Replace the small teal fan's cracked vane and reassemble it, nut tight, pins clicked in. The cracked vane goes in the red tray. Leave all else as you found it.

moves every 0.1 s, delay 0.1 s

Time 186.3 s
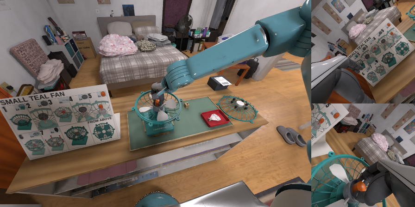C546 R501590340500600500462500592020t515529624i525564625m506564625e577510311 L383558255500600500526500403096t515512623i521394624m504394625e375567190 E486546

R500500501501557499500
R500500501501558499500e449505505
R500500500500558500500
R500499500500557500500e456511501
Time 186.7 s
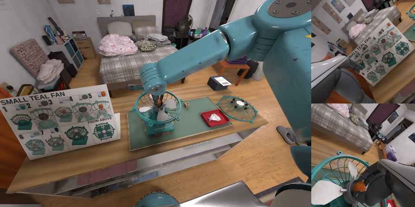C546 R501590341500600500541500591020t515528624i524563625m506564625e558512314 L383558255500600500526500403096t515512623i521394624m504394625e375567190 E486546

R500500500500557499500e459512499
R500500500500557499500e463513498
R499499501500555500500
R499499501500547500500
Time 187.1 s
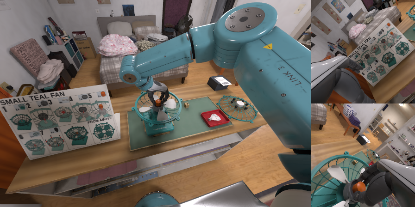C546 R501590341500600500595500530020t515529624i525563625m506564625e541517314 L383558255500600500526500403096t515512623i521394624m504394625e375567190 E486546

R500499500500535500500e487512500
R499499500501520500500
hold
hold
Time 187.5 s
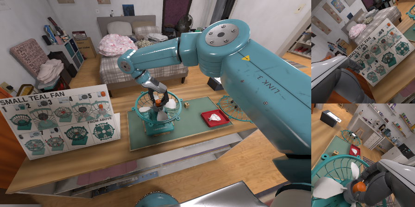C546 R501590341500600500597500478020t514529624i525563625m506565625e535523314 L383558255500600500526500403096t515512623i521394624m504394625e375567190 E486546

hold
R499499500500497500500t502509498i499495499m500496499
R499499500500492500500t500499500i500499500m500499500
R500499500500482500500i500501500m500501500
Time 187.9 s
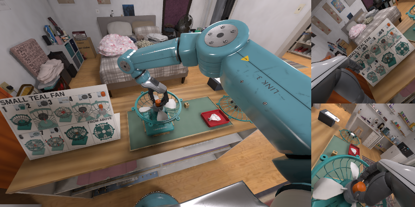C546 R501590341500600500598500478020t514529624i525564625m506565625e535523314 L383558255500600500526500403096t515512623i521394624m504394625e375567190 E486546

R500500500500471500500t499498500i500501500m500502500
R500500500500458500500t499498500i500502500e515482499
R500500500499448500500t499497500i500502500m500503500
R501500499499444500500t500497500i500503500m500504500
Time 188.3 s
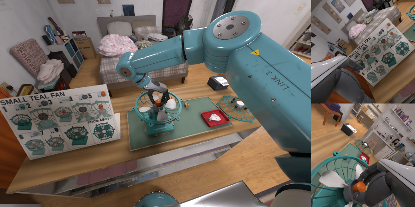C546 R501590341500600500598500518025t514527624i525566626m506567626e539518313 L383559255500600500526500403096t515512623i521394624m504394625e375567190 E486546

R501501499499444500500i500504500m500502500e538492503
R501500500500444501500i499503499
R501500500500443501500t501499500
R501499500500443500500i499501500e549496496
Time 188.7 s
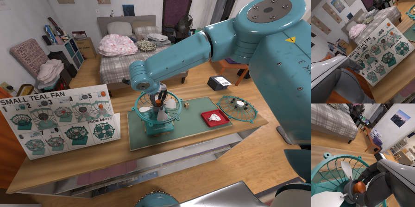C546 R501590341500600500553500585031t514524624i525570626m506570626e554513314 L383558255500600500526500403096t515512623i521394624m504394625e375567190 E486546

R501500500499444500500
R501501500499444500500m500501499e552503491
R501501501499445501500m500501500
R501500501500451501500e535504490
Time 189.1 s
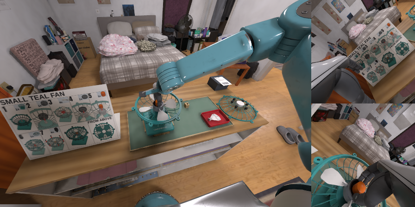C546 R501590340501600500473500596032t515523624i524571626m506570625e575513312 L383558255500600500526500403096t515512623i521394624m504394625e375567190 E486546

R501500501499459501500
R501500501499463500500
R501500502499466500500
R500500502500468501500e511523503
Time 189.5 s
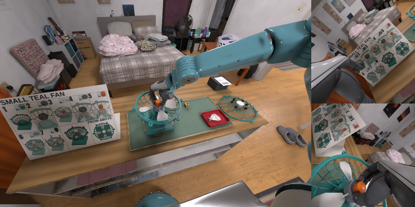C546 R502590340501600500421501561032t515523624i524571626m506571625e586514309 L383558255500600500526500403096t515512623i521394624m504394625e375567190 E486546

R500500501500468501500e511537506
R501501501500466500500e506543508
R500500501500460500500e496546510
R500500500500455500500e486544511
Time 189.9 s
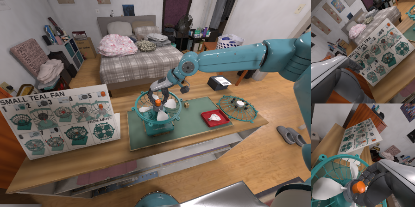C546 R502590341501600500402501518032t515523624i524571626m506571625e590526311 L383558255500600500526500403096t515512623i521394624m504394625e375567190 E486546

R500501500500450501500
R499500500500446501500
R498499500500443500500
R498500500500442500500e439500512
